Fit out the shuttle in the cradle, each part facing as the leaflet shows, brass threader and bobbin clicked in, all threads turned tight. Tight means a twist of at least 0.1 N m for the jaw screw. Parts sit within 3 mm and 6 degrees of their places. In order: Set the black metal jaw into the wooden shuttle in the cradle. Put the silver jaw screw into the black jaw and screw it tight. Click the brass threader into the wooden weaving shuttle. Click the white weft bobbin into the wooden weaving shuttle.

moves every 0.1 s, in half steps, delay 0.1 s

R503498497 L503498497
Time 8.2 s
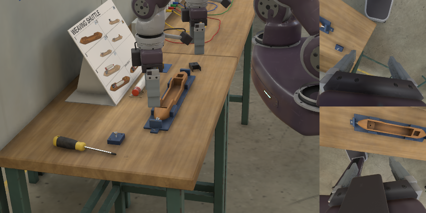C526 R525640640500600500492500600094e554524616 L492638547500600500507500400094e538534524

B500497499
B499490498
B498481496
B497472494
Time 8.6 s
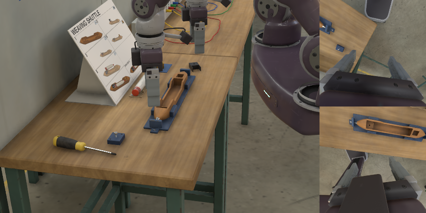C526 R526640642500600501493499600094e554524618 L492638550500600501507501400094e538534527

B497463492
B496455490
B495449489
B494444488
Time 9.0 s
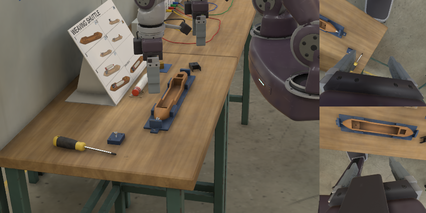C526 R529640662500600501496499600094e556524634 L492638571500600500504500400094e538534544

B494441487
B494438487
B494438487
B494439487
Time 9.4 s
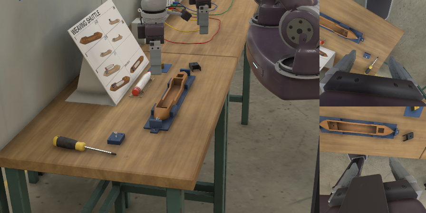C526 R534640692500600500499500600094e560524662 L494638602500600500500500400094e539534572

B495442487
B495447488
B495452490
B496459491
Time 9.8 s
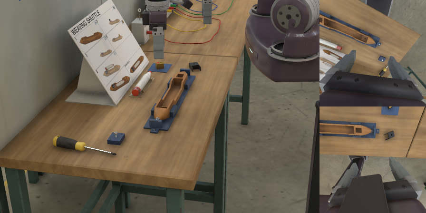C526 R540640719500600500503500600094e565524688 L497638631500600500496500400094e540534599

B497467493
B498476495
B499485497
hold
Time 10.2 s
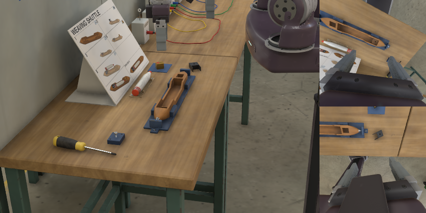C526 R543640734500600500505500600094e568524704 L499638646500600500495500400094e541534616

hold
hold
hold
hold
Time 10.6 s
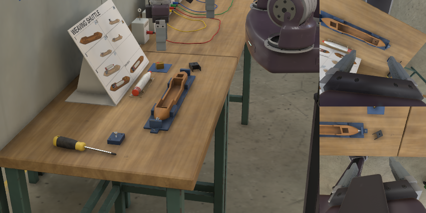C526 R543640733500600501505499600094e569524706 L499638645500600500494500400094e541534617

hold
hold
hold
hold
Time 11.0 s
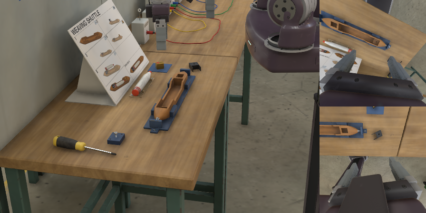C526 R543640734500600500505500600094e568524706 L499638646500600500494500400094e541534617

hold
R494520506500524500494 L497508477500494500500
R485546516500550500484 L491518458500488500500
R476566524500572500500 L485528438500482500500
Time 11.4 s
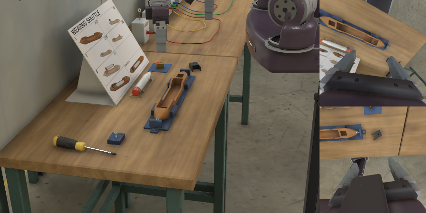C526 R542643735500600500518500598078e567525708 L498639643500600500498500400094e541535617

R471580527500586500490 L482534424500478500500
R469588529503594500500 L482536415500476500500
R469590529503596500492 L481538411499474501500
R472588526501588501500 L481540408499474501500
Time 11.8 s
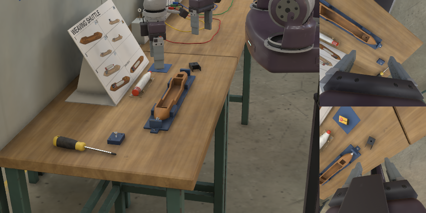C526 R535662741501600500574500567060e555538720 L494647627500600501514501401094e536536610

R478584523501576501500 L482540410499474501500
R486574514501552501500 L481540411499474501500
R492562509503530503500 L479540410499474501500
R497550503503514503500 L479540410499474501500
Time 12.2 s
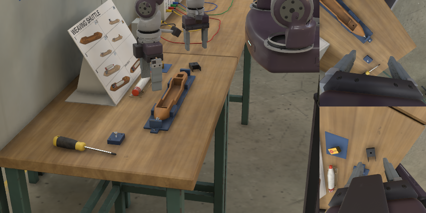C526 R531680746501600499597500524060e545555730 L489657607500600500534500406094e528541601

R500542497501506501497 L481540411500476500500
R501536499501502501497 L481536414499476501500
R501528499 L484532422499478501500
R501516499 L487526439499482501500
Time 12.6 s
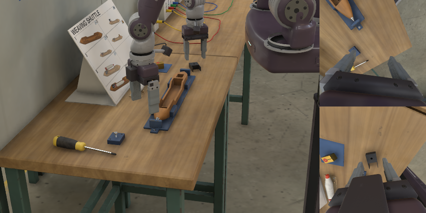C526 R530689746500600500598500520057e542564733 L484665589500600501551501414094e522548589

R501506499 L490520453499488501500
L495510473497494500500
hold
hold
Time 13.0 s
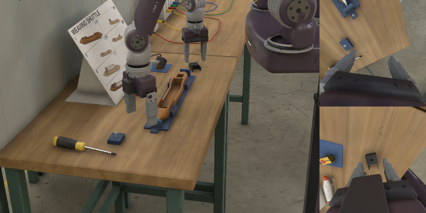C526 R530691746500600500598500520057e542566734 L482669580500600500558500418094e519553583

hold
hold
hold
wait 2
R504498499 L503498497
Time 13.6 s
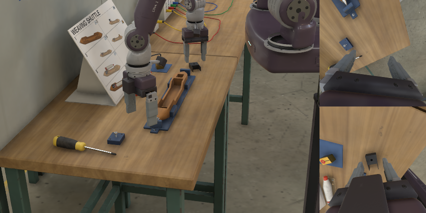C526 R530691746500600500598500520057e542566734 L482669580500600500558500418094e519553583

hold
R503496497
hold
R501498499
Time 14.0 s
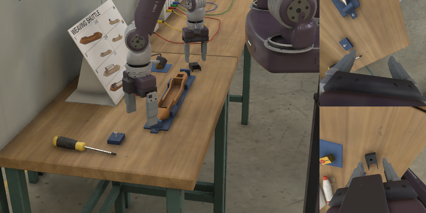C526 R531691746500600500598500520057e542566734 L482669580500600500558500418094e519553583

R500500500
R496504501
R494508503501500499493
R496510501
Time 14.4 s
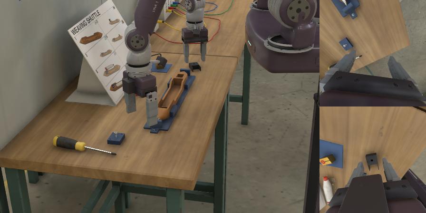C526 R530692747500600500598500520057e542567734 L482669580500600500558500418094e519553583

R499510499500500500491
R501510499
R503510500
R503506500
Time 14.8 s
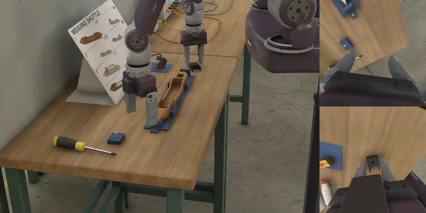C526 R529694747500600500598500520043e540569734 L482669580500600500558500418094e519553583

R503504497
hold
R501498499
hold
R501498499500500500460
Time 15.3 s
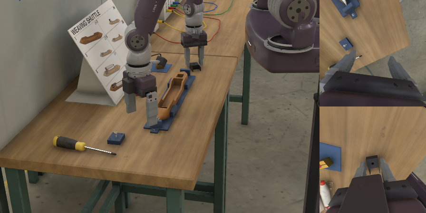C526 R529695747500600500598500520043e540571735 L482669580500600500558500418094e519553583

R501498499500500500460
R501498499500500500462
hold
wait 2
R501472499
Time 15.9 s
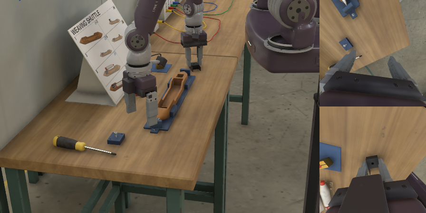C526 R529695747501600500598499520034e540571735 L482669580500600500558500418094e519553583

R500446497500498500500
R498424484500490500500
R493416468500478500500
R484434437500454500500 L503498497
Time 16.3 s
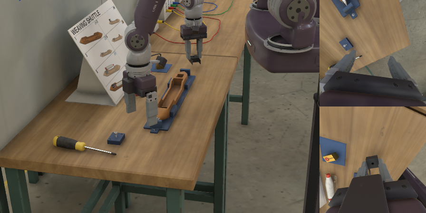C526 R529685746500600501597500523034e542561731 L482669580500600499558499418094e519553583

R475462408499434499500
R469482391499422499500
R468494384497416500500
R468498382497414500500
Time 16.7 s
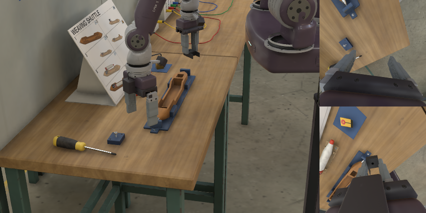C526 R523676728500600501578499563034e538551717 L483669580500600500558499418094e519553583

R469500383497414500500
R469500383497414500500
R469500383497414500500
R469500383497414500500
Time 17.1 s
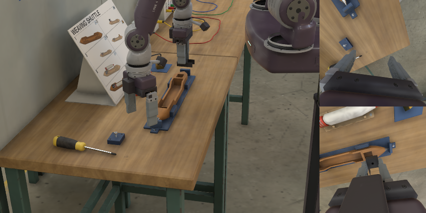C526 R516676702500600501523499597034e531551698 L482669580500600500558499418094e519552583

R468500382497414500500
R466498383497416500500
R466500383497414500500
R466500383497414500500
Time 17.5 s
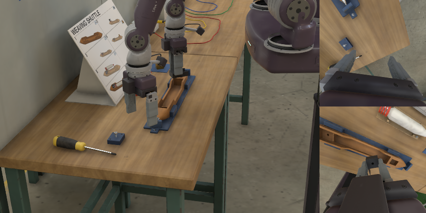C526 R508676677500600501460499592034e528552678 L482669580500600500558500418094e519552583

R468500384497416500500
R471502393497422500500
R472504406497430500500
R481514431499448501500
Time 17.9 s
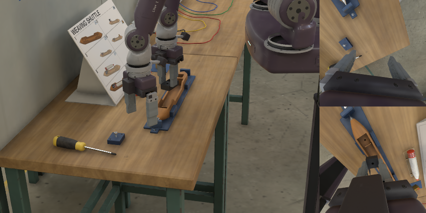C526 R501676652500600501414500551034e528556661 L482669580500600500558500418094e519552583

R490524459499468501500
R496524482497484500500
R500518494
R501512501
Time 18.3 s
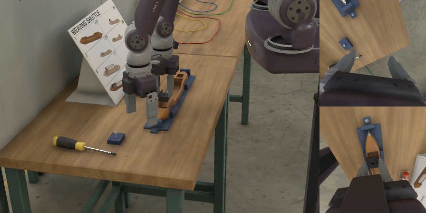C526 R498680641501600501403500526034e527561654 L482669580500600500558500418094e519552583

R501506501
hold
R503500500
hold
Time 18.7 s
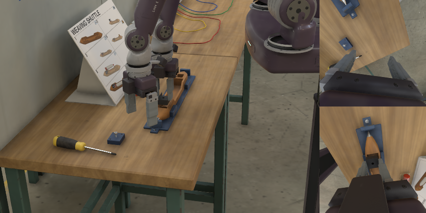C526 R498682641500600500403500525034e526563654 L483669580500600500558500418094e519552583

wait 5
R503498503
R503498506
hold
hold
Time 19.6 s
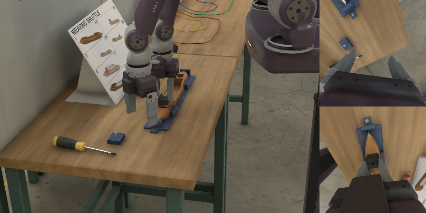C526 R498683641500600500403500525034e526563654 L482669580500600500558500418094e519552583

hold
R500500500
R497502497
R496504499
R497504500
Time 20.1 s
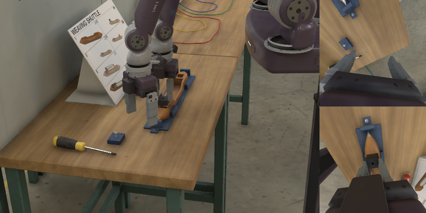C526 R497683641501600500403501525034e526564654 L483669580500600500558500418094e519552583

R501504501500500503500
R504504501
R504504501
R501504501
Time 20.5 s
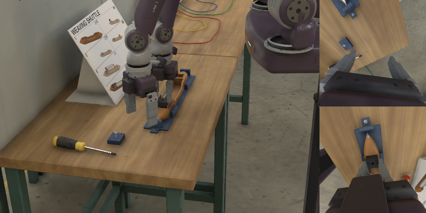C526 R497685641500600500403499525034e526565653 L482669580500600500558500418094e519552583

R501506501
R501498501
hold
hold
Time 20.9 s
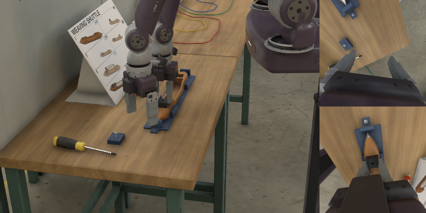C526 R497685641500600500403500525034e525565653 L483669580500600500558500418094e519553583

hold
hold
hold
hold
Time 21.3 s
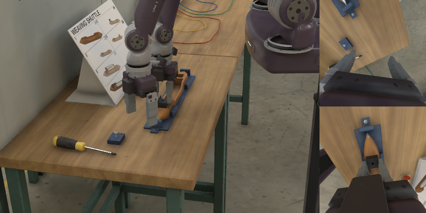C526 R497685641499600500403499525034e525565653 L482669580500600500558500418094e519552583

hold
R501496501
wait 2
R501500501
R501502501
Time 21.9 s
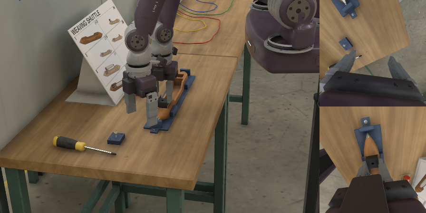C526 R497685641500600500403499525034e526565653 L482669580500600500558500418094e519552583

R503504500
R503506500
R501508501
R501508501
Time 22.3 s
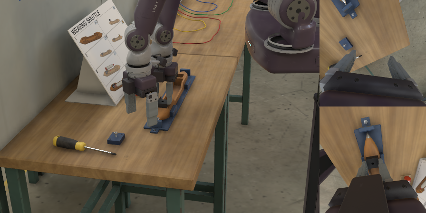C526 R497686641500600500403500525034e525566653 L482669580500600500558500418094e519552583

R501506501
R501504501
R501502501
hold
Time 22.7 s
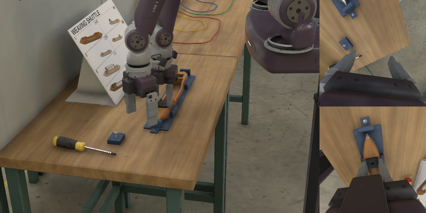C526 R497688641500600500403499525034e525568653 L482669580500600500558500418094e519552583

hold
R504498501500500500510
R504498501500500500507
hold
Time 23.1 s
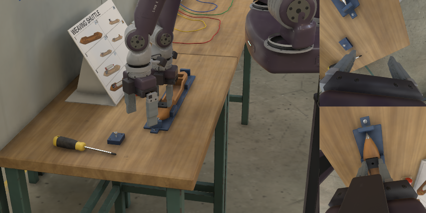C526 R497688641500600500403499525044e525568653 L482669580500600500558500418094e519552583

hold
hold
R501500501
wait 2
R503494503 L499498504500496500489
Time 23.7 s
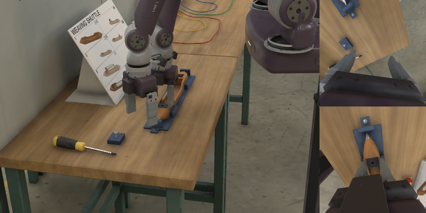C526 R497688641500600500403499525041e525568653 L482669580500600500558500418094e519552583

R501472504 L487506519500482500500
R502448510500502500500 L471514536500464500473
R502436533500510500500 L452520554499444501500
R502438558500518500500 L443526567499428501481
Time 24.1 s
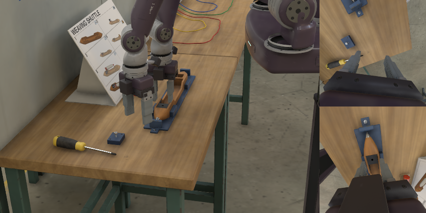C526 R497682641499600500403499526041e526563654 L479671584501600500569499427065e517555586

R502456583499524499500 L437532573500424503500
R504476602500530497500 L440536570500426503494
R507486610501532499500 L455540551501444501500
R507488610501534499500 L473544533501466501500
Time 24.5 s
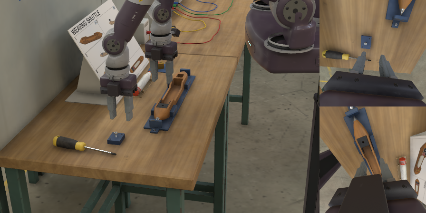C526 R497673658500600499409500543041e527554666 L465678598501600499597499475040e510568595

R505488609501534499500 L489538514501484504500
R505490609503532500500 L499530504
R505490606503532500500 L503518500
R507490599501530499500 L501508501
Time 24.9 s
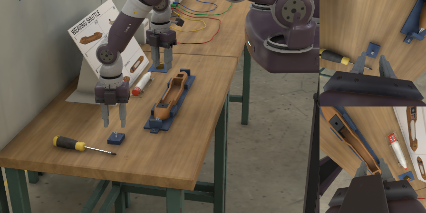C526 R497671682500600499423500563041e528550683 L461686603500600500600500490040e508577597

R505492581500524500500 L501502501500500500500
R505494558503518500500
R503496531503510500500
hold
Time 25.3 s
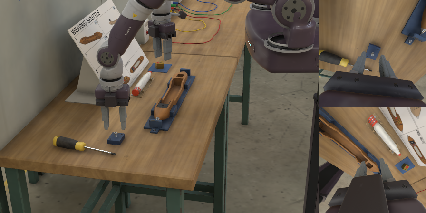C526 R498669700500600499436501577041e529550694 L461688603500600500600500490040e507579597

hold
hold
hold
hold
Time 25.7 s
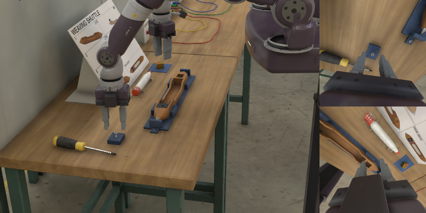C526 R498669701500600500437500577041e529550695 L461688603500600500600500490040e507579597

hold
R501498499
R500498497
hold
hold
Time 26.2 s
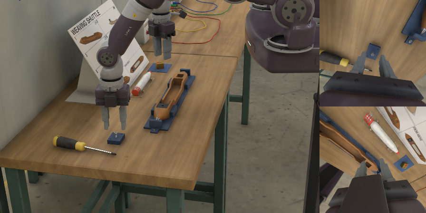C526 R498669701500600500437500577041e529550695 L461688603500600500600500490040e507579597

hold
L501508499500500500490
L501518499500500503480
L503520500
L503516500500500500500
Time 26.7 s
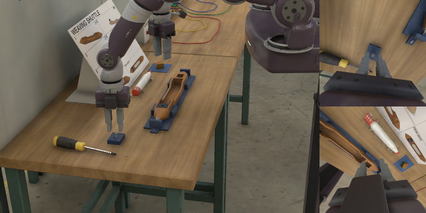C526 R498669701500600500437500577041e529550695 L461690603499600500600501490020e507580597

L501508499
L501504499
hold
hold
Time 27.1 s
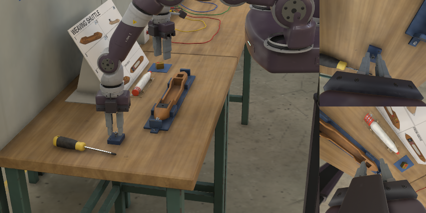C526 R498669701500600500437500577041e529550695 L461693603500600500600500490020e507583597

L503498500500500500480
hold
hold
hold
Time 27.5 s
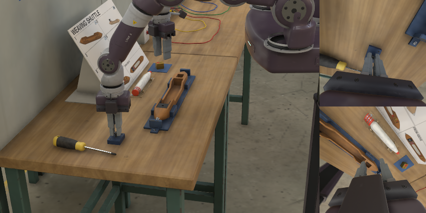C526 R498669701500600500437500577041e529550695 L461693603500600500600500490010e507583598

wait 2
L501482499
L501464499
L504444501500498500500
L510432507500494500500
